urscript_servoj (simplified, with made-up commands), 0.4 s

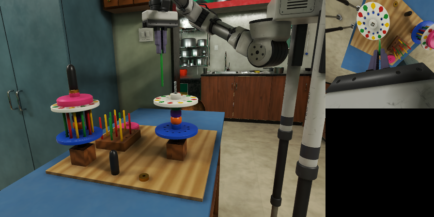R joints 40 114 -66 114 -58 101 -54, 590 155 1186, 1 -1 -100, 71 71 0, 7. Torso joints 686. Base. Camera 351 862 1172, 31 -92 -25, -95 -31 -4
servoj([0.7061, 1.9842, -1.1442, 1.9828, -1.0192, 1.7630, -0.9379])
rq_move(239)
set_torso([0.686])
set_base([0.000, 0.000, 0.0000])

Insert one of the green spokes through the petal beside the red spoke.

servoj([0.7479, 1.9979, -1.0519, 2.1752, -0.9212, 1.7122, -0.7689])
rq_move(255)
